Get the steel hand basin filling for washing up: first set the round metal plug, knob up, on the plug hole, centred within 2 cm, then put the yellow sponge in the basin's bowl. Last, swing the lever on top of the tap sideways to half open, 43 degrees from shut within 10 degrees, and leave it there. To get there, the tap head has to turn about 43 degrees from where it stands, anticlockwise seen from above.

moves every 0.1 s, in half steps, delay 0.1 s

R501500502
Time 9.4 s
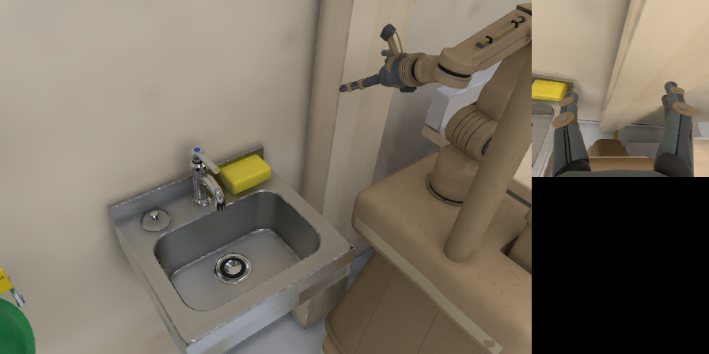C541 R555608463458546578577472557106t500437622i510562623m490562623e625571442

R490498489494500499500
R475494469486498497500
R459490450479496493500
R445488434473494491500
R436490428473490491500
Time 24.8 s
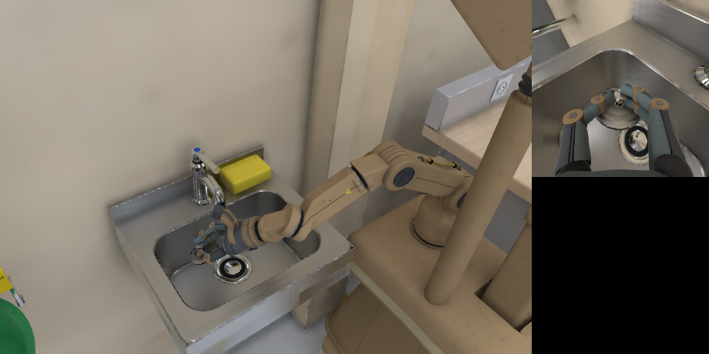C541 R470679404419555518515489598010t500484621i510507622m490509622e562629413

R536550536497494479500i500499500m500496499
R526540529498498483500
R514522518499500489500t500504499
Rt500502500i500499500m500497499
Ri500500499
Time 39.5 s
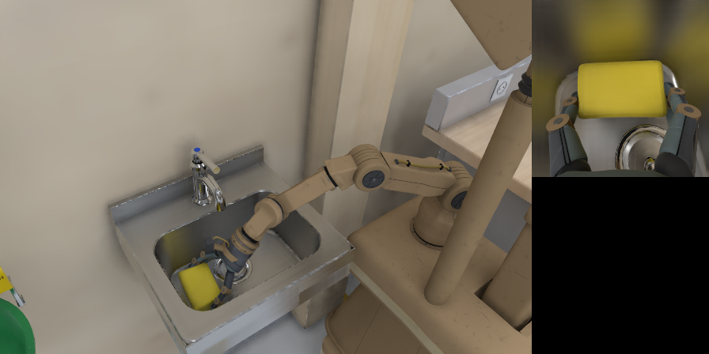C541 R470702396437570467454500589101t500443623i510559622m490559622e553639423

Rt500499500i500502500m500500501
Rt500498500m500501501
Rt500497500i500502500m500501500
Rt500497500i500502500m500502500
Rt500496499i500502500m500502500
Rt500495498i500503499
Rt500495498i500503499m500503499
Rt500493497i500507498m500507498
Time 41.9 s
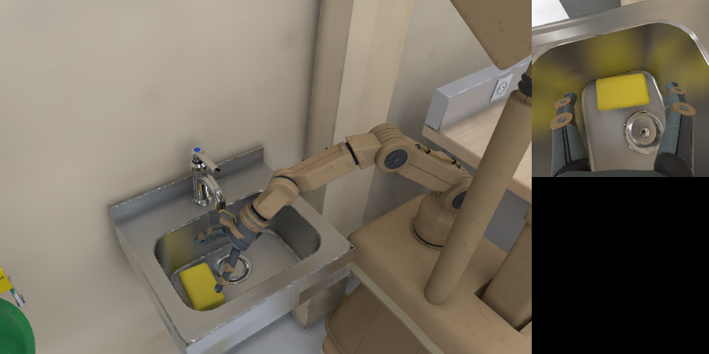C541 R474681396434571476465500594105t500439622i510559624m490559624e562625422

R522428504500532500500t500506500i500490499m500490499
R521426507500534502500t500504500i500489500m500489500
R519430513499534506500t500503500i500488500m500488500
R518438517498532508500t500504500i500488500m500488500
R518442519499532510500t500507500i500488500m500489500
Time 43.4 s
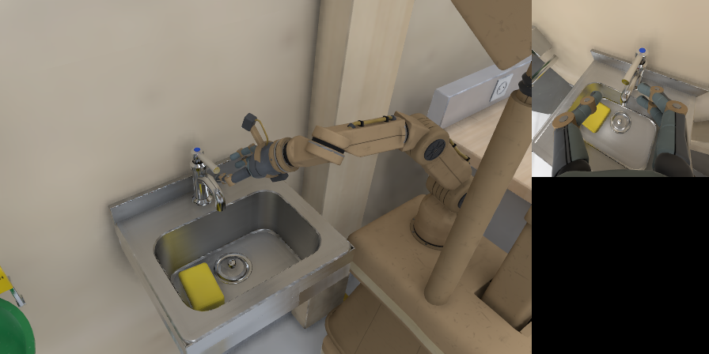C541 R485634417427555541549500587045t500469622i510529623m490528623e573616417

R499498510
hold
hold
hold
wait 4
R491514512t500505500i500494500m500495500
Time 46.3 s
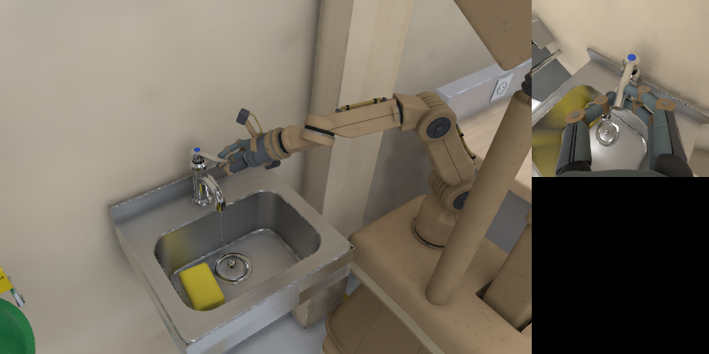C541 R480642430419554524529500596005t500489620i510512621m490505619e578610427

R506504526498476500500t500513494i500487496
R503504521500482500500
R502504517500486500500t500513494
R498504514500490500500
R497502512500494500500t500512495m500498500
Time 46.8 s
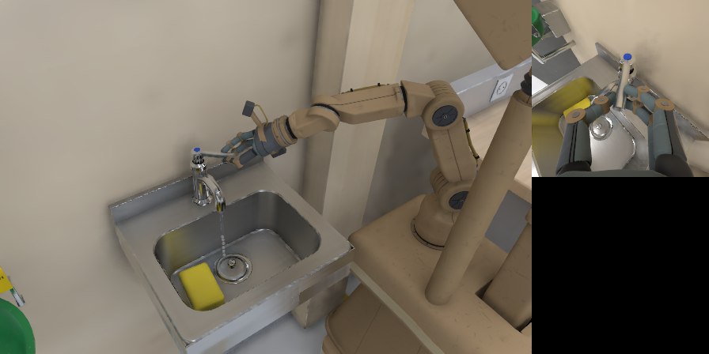C541 R482643435416554508510500600004t500490619i510511621m490505619e583608432

R498502510500494498500i500488496
Ri500489496
Rt500511496
R497502505498498500500t500509497i500490497m500499500
Rt500508497i500492498m500501500
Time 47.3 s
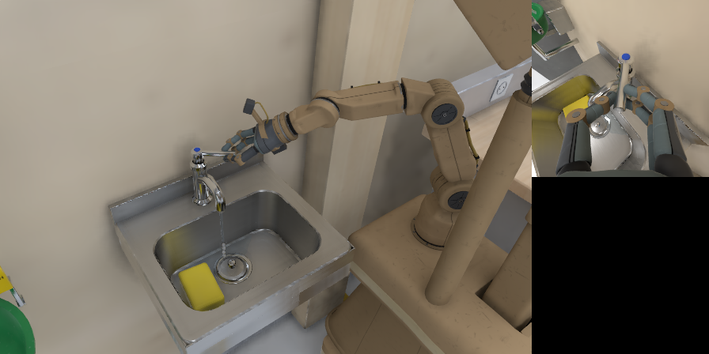C541 R483643436416554505506500600004t500490620i510511621m490505620e583608433

R497504503500500500500t500508497
R497504503t500507497i500494498m500502500
Rt500506498
Rt500505498i500495499m500501501
hold
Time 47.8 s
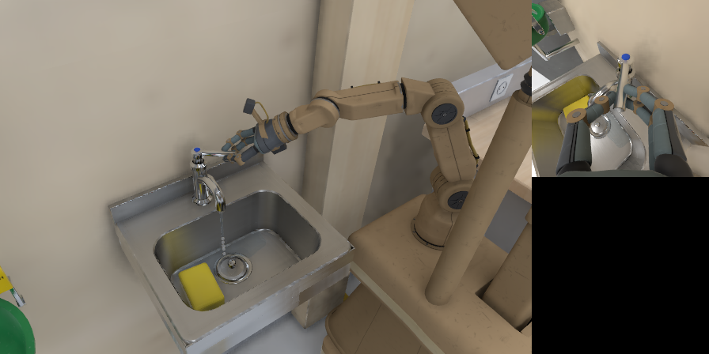C541 R483643436416554505506500600005t500489620i510511621m490507620e583608433

Rt500506498
Rm500499500
hold
Rt500505498m500500499
Ri500496499m500501500
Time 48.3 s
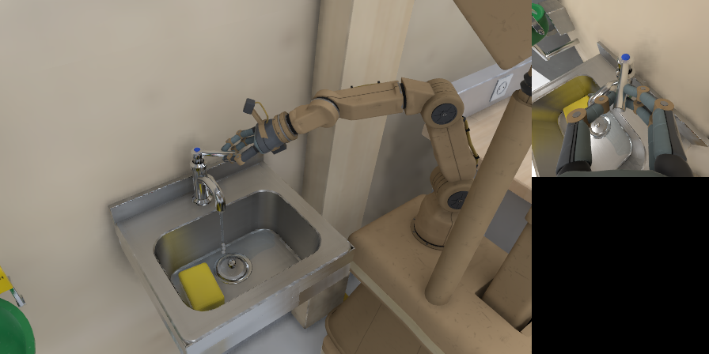C541 R483643436416554505506500600006t500489621i510511621m490507621e583608433

Rt500504498
hold
Rt500505498
Rt500506497i500495499m500499499
Rt500507497
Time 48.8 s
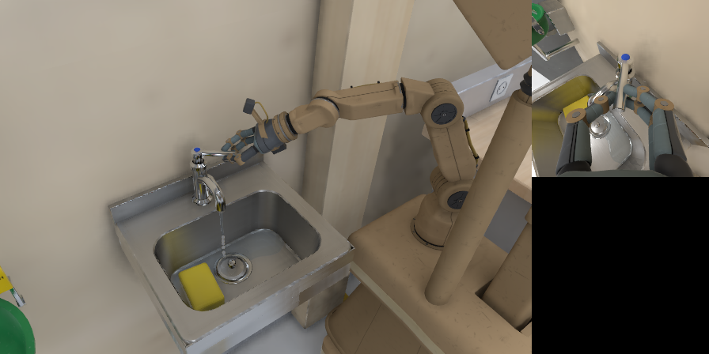C541 R482643436416554505506500600006t500489620i510510621m490508621e583608433

Rt500508497i500494499m500498499
Rt500509497i500493499m500498500
Rt500506498i500495499
R499502504t500501500i500499500m500500499
R501500502t500499500i500501500m500501500
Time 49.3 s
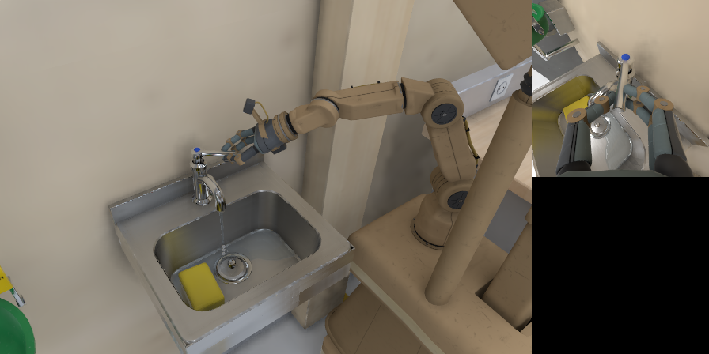C541 R483643436416554505506500600005t500489621i510511622m490507620e583608433

R508496502t500498500i500502500m500502500
R516490502t500498499i500502500m500503500
R520484501t500498499i500503500m500504500
R524480502t500493500i500507500m500510501
R531472502t500485501i500514501m500519502
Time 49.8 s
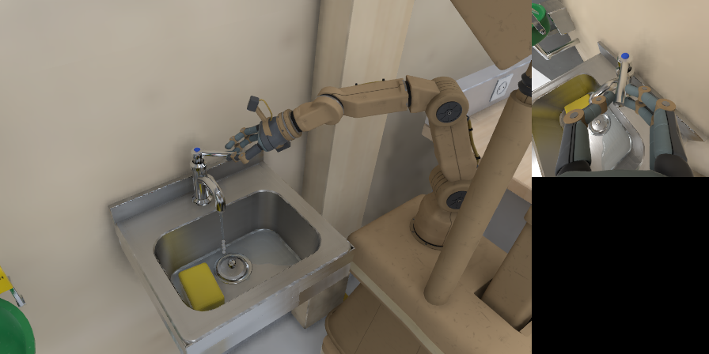C541 R485641436416554505506500600012t500486621i510513622m490510621e586606433

R537462501t500481501i500518501m500522502
R544450499t500480501i500520501m500521501
R546444499t500487501
R537452501i500509500m500508500
R524468502
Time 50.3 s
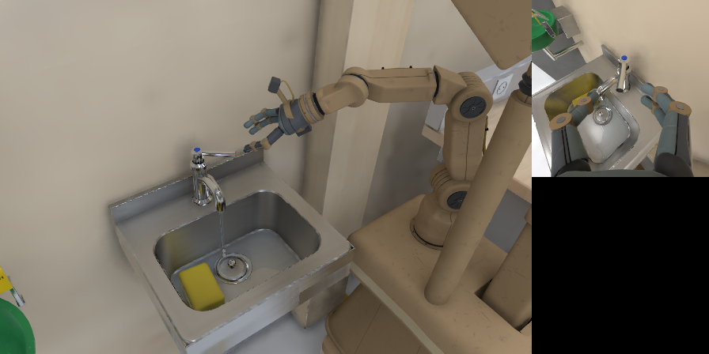C541 R496629436416554505506500600058t500463622i510535623m490535623e597604433

R512484503
hold
R501500502
hold
hold
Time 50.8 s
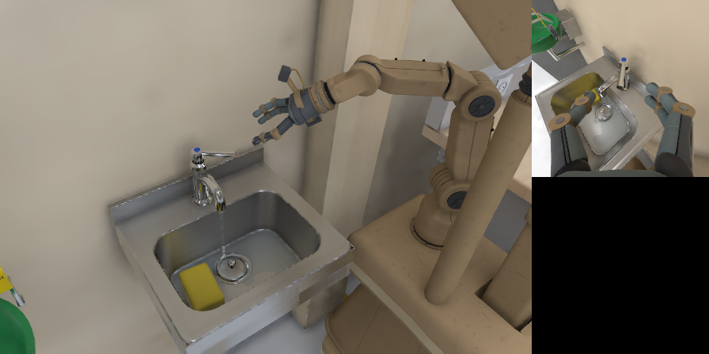C541 R499625435416554505506500600064t500460623i510539623m490539623e599603433

hold
hold
hold
hold
hold
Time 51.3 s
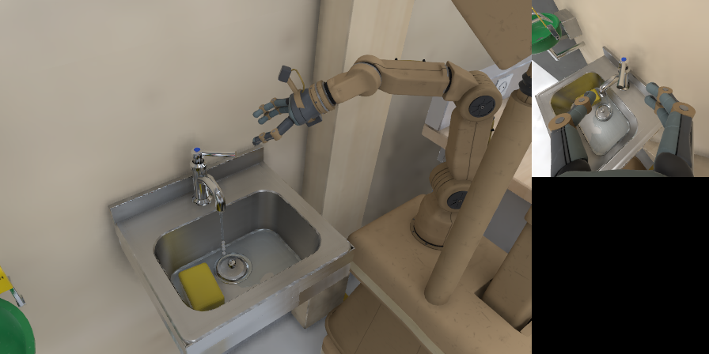C541 R499625435416554505506500600064t500460623i510539623m490539623e599603433

hold
hold
hold
hold
hold
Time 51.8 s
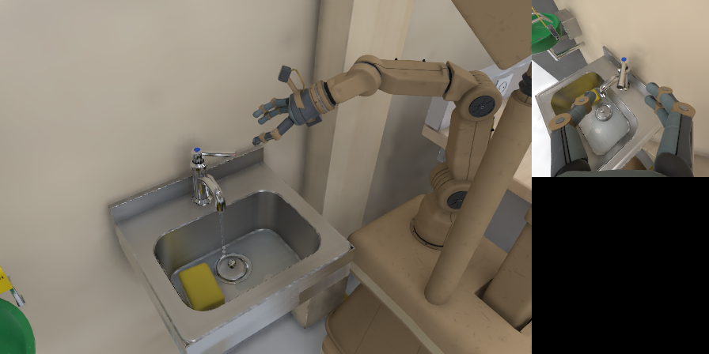C541 R499625435416554505506500600064t500460623i510539623m490539623e599603433

hold
hold
hold
hold
hold
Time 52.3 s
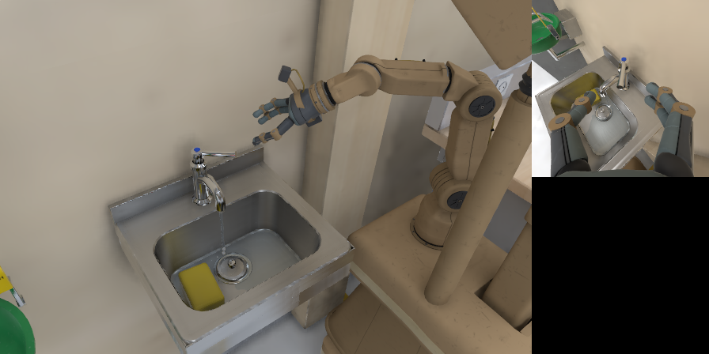C541 R499625435416554505506500600064t500460623i510539623m490539623e599603433

done
